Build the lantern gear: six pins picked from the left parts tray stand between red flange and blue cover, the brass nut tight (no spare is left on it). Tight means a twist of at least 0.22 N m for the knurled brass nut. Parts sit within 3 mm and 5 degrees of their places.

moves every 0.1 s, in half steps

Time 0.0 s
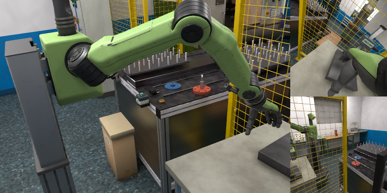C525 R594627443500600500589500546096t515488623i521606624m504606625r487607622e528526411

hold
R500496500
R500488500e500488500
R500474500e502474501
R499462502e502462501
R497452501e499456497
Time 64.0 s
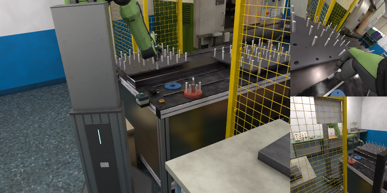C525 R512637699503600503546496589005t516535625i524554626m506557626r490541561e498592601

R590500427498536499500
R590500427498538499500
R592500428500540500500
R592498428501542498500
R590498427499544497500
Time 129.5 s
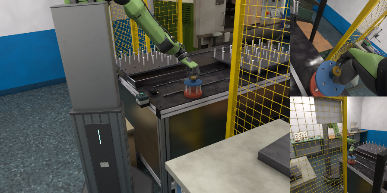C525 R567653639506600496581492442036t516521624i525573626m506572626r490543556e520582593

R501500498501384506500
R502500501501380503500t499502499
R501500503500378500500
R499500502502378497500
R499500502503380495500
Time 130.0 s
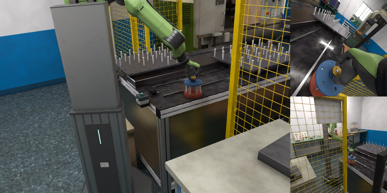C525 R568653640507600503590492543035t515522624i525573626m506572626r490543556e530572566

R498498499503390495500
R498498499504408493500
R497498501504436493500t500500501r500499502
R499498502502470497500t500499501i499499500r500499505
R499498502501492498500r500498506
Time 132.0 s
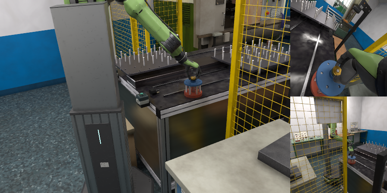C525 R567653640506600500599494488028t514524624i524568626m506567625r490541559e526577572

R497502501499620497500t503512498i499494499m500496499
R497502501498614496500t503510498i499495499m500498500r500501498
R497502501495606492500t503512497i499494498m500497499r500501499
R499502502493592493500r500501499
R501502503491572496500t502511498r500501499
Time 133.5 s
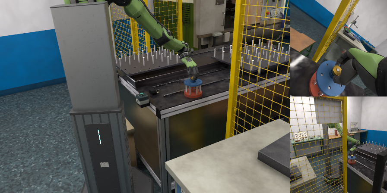C525 R567654640506599488540487410032t515523624i525571625m506570625r490543556e517577615

R500500493509438501500
R502498494508418505500
R500498496505402508500
R501498498502390508500
R502500501500384504500
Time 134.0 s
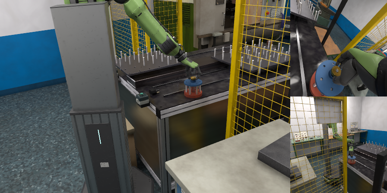C525 R567653639506600497591493458035t515522624i525573625m506572625r490543556e522581584

R502502501500380500500
R502502501501378498500
R500502500502380497500
R499500502503384495500i499500500r500499503
R500498500504400493500r500499505
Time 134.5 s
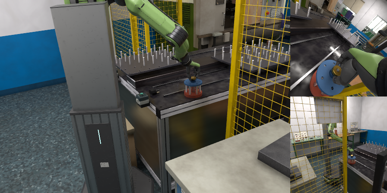C525 R567653640508600505574491566035t515522624i525573625m506572625r490542558e533567562

R502498501504418493500t500499500m500501500r500498506
R502498501503450495500r500499505
Rr500499503
Rr500499502
Rr500499502
Rt500502501i499496500m500497500r500500502
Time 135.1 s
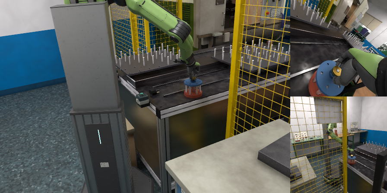C525 R567653640509599509551487585036t515521624i524573625m506572625r490540565e537561560

R500500500500502500500t500504501i499495500m500495500
R500500500500504500500i500495500
R500500500500506500500t500505499i500497499m500498499
R500502500499510502500t502520494i499491497m500492497r500500498
R500502500500530504500t503531488i498485495m499487494r500500497
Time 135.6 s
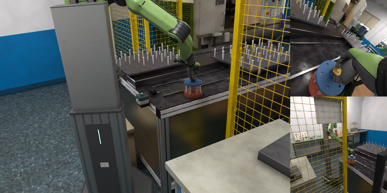C525 R568653640509599508557488581028t514525624i524569625m506569625r490541565e537562560

R500502500498554506500t503528490i498486496m499488495r500500497
R501500503497582508500t503521494i498488497m500489497r500500497
R501500503498604506500i498487497r500500497
R499502502497616505500t503523493r500500497
R499502502498620503500r500500497
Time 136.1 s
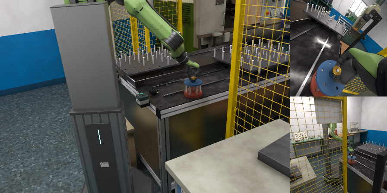C525 R567653640506600501599494512027t515525624i524568625m506567625r490541560e529573567

R499502502499620502500t503520494i498490498m500492498r500501497
R499502502500620500500t503518495i499491498m500494498
R499502502498616496500t503516496i499492498m500495498r500501498
R499504502495610492500t503514497i499493499r500501498
R498504503493596493500m500495499
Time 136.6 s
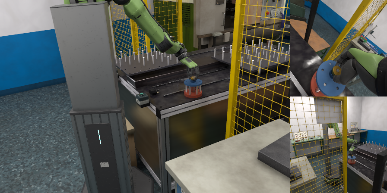C525 R567654640507600494568491427028t515525624i524568625m506568624r490542556e519582597

R501502503491576496500t503516496i498492498r500501499
R500502500493558500500t503517496i498490498m500493498
R498502499496536500500t503516496
R499502497
hold
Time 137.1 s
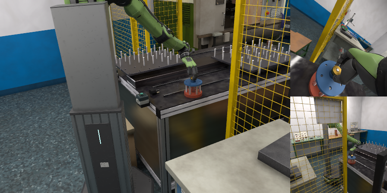C525 R567654640504599487529486405028t516526624i524570626m506569625r490543556e517575619

Rt501514496
Rt501512497i499492498m500494498
R499502497500498500500t500505499i500497499m500498499
R499502497500492500500t500499500i500501500m500501500
R501502498502474501500t500498500i500502500m500502500
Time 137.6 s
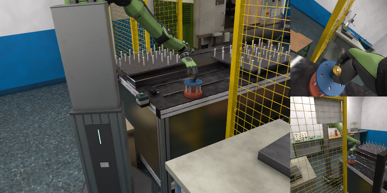C525 R567654640505599487533486407031t516524624i524571626m506569625r490543556e517576618

R500502496506454502500t500497500i499503500m500503500
R502500494508434503500t500498500
R502498494508416505500i500501500m500501500
R502498497506400509500i500501500r500499502
R501500498503388507500
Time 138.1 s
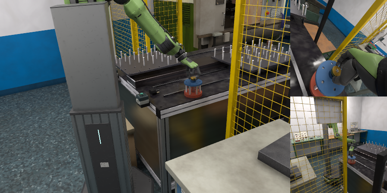C525 R567653639506600497587493451036t516521624i524573626m506572625r490542557e520582590

R502500501500382504500r500499502
R502500501500380500500
R502502501501380498500r500499503
R500502500502380497500t499500500i500499500r500499505
R500500500503386495500r500499505
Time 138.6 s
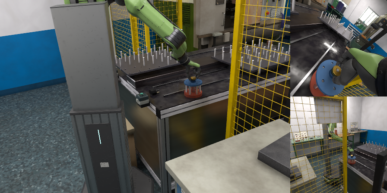C525 R567654640508600503585492553036t515521624i524573626m506572625r490541561e531570564

R500500500504400493500m500501500r500499504
R502500501504422493500r500500503
R502498501503454495500
hold
Rr500500501
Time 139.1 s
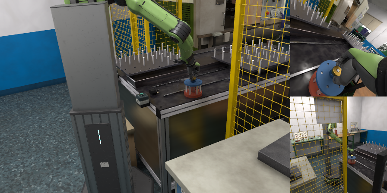C525 R567653640509599509551487585036t515521624i524573626m506573625r490541565e537561560

hold
Rt500504500i500494499m500496500
R500500500500502500500
R500500500500504500500t500504500i500496500m500496500
R500500500500506500500t501510498i499495499m500497499r500500499
R500500500499510502500t502525492i498487497m499490496r500500497
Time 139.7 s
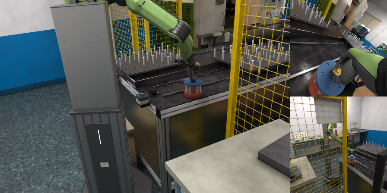C525 R568653640509599509553488584030t515524624i524570626m506569625r490540566e537562560

R500502500500532504500t503529490i498485496m499488495
R500502500497558508500t503523492i498487496m500490496r500500497
R502502501497586508500t503524493i498485496m500489497r500500497
R502502501497606505500t503522493i498486496m500490497
R500502500497616505500t502521494i498488497m500492498r500500497
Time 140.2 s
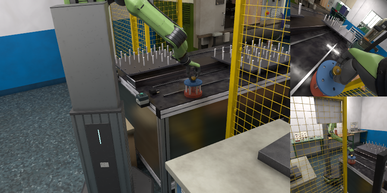C525 R567654640507600503591492540027t515525624i524569625m506567624r490541561e531570564

R500502500500618504500
R500502500499620502500t502521494r500501497
R498502499498620499500
R497502501498614496500t503519495i499490498m499494498r500501498
R497504501495606492500t503518495r500501499
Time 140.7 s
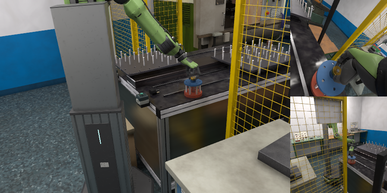C525 R567654640507600497580493440028t514525624i524569625m506568624r490542557e520582591

R497504501493592493500i499490498
R499504502491574496500t502517496r499501499
R500502500493558500500t502518495i498488497m500493498
R499502497494534501500t502520495m500492498
R498502496497514501500t502519495
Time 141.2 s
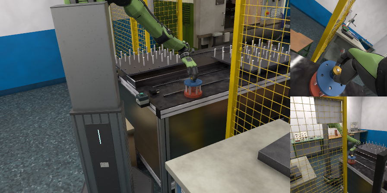C525 R567654641504599487531486406028t515526624i524570626m506569625r489543556e517575619

hold
Rt502518495
R498502496500498500500t501514497i498490498m500494498
R498502496500496500500t500505499i499496499m500498499
R498502496500492500500t500499500i500501500m500501500
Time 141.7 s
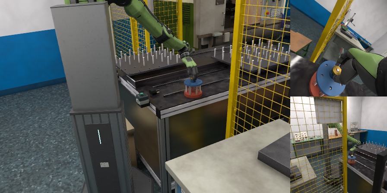C525 R567654641504599487530486406028t515526624i524570626m506569625r489543556e517575619

R499502497502476501500t500498500i500502500m500502500
R500502496504456500500t499498500i500502500m500503500
R502500494509438501500
R503500492508418505500i500501500
R502500494506402509500t500499500
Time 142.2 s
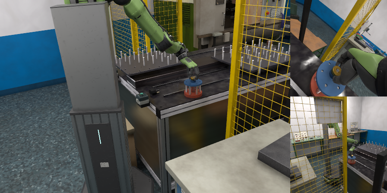C525 R567654640507600494568491427035t515523624i525573626m506572625r489543556e519582597

R502500497503390507500
R503500499500382504500
R502500501500378500500t500501500
R501502503501378498500
R501502503502380497500
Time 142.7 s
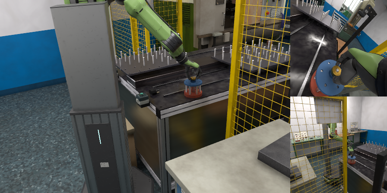C525 R567654639507600501598493521035t515522624i524573626m506572625r489543556e529574568

R502500501503384495500t500499500r500498504
R500498500504400493500i499499500r501497506
R500498500504418493500r501498507
R502498501504450493500r500500506
Rr500500504
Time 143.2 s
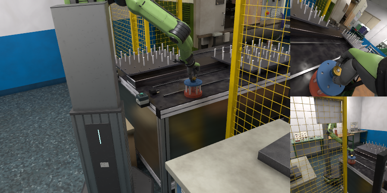C525 R567654640509599509554488583036t515522624i524573626m506572625r490540563e536562560

hold
R501500498500500500500
hold
Rt500503500i500495499m500497500r500500501
R500500500500502500500t500505500i500494499m500495500
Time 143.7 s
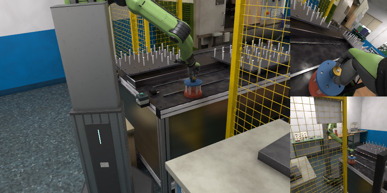C525 R567654640509599509551487585034t515522624i524571626m506572625r490540566e537562560

R499500502500504500500i500498500
R499500502500506500500t500505499i500497499m500498499
R500500500499510502500t502521494i499489497m500492497r500500498
R500500500500530504500t503528490i498485496m500488495r500500497
R499500502498556506500t503526491r500500497
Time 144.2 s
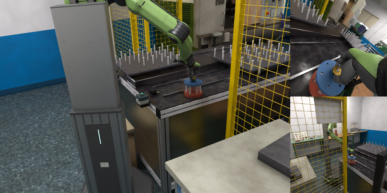C525 R567654640508599508561489579028t515526624i524569625m506568625r490540565e536563560

R501500503497582508500t503526492i498485496m500488496r500500497
R501502503498602506500t504528491i498484496m500487496r500500497
R500502500497614505500t505530489r500500497
R500502500498620503500t505529490i497486496m499488496r500500497
R500502500499622502500t506525492i497488497m499490497r500501497
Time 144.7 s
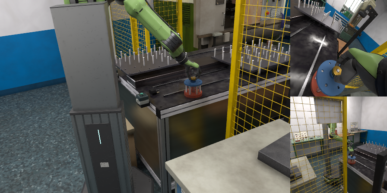C525 R567654640506600501599494512026t513526624i525568625m506568625r490540560e526577572

R498502499498622499500t508520494i497491497m500492497r500501497
R498502496498614496500t511516496i497493498m500494498
R497502498495604492500t513512497i498494498m500495498r500501498
R501500503493592493500t514511498i497491498m500495499
R505500508492576495500t514514497i498489497m500496499r500502499
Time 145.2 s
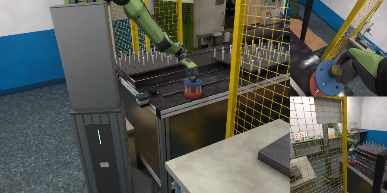C525 R566654639507599492557489418023t509529623i524569625m506564624r490542556e518582603

R508500510494562498500t515517495i498487496m500495498
R508500503496540500500t511514496i498488497m500497499
R507498497497518501500t508512497
Rt504508498i499490498
Rt499507499i500494499m500500501
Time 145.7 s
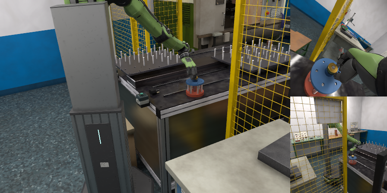C525 R566654641504599487529486405013t517533623i522563624m506560622r490543556e517575620

Rt499505499i501496500m500501501
Rt499502500i501499500m500503501r500499501
R506500499t500493501i501505500m500508501r500498505
Rt500486502i500510501m500512502r500497509
Rt501486502i500511501m500511502r500498508
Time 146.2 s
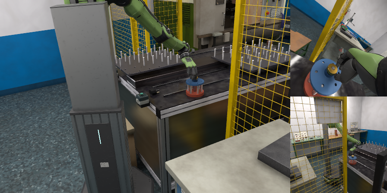C525 R566654640504599486529486405019t514531623i524565625m506566624r490541559e517575620

Rt501490501r500499505
Rt500496500
hold
hold
hold
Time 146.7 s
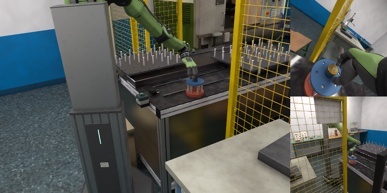C525 R567654640504599487530486406040t515519624i523575626m506574626r490540566e517575620

R506500502503476499500
R511500505507448500500
R516498505509422504500
R519496508509404508500
R515498507505390508500
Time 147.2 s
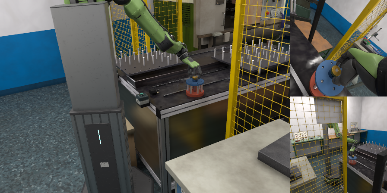C525 R570654642506600496579493439040t515519624i523575626m506574626r490540566e520581598

R507500507502388504500
R500502504500402500500
R497500501500422500500
R497500501501454498500
R499500502500482500500
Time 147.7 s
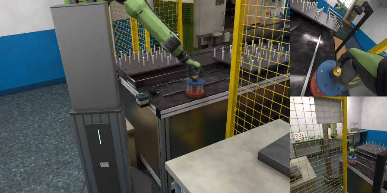C525 R571653642507600500600493502040t515519624i523575626m506574626r490540566e526577575

hold
R501502503
hold
Rt500503500i500496500m500497500
R498500499502502501500t500506500i500494500m500494500
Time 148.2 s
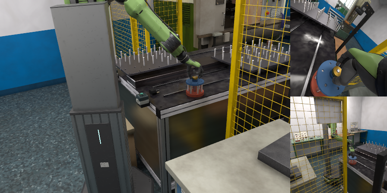C525 R571654642507600499600493502037t515521624i523573626m506573626r490540566e526577575

R500500500500504500500i500494500
R500500500500506500500t500505500i500495500m500494500
R500500500500506500500t501512497i500494498m500494497
R500500500500506500500t503528491i499487496m500488495r500500498
R500500500500506500500t505538484i498481493m499482491r500500497
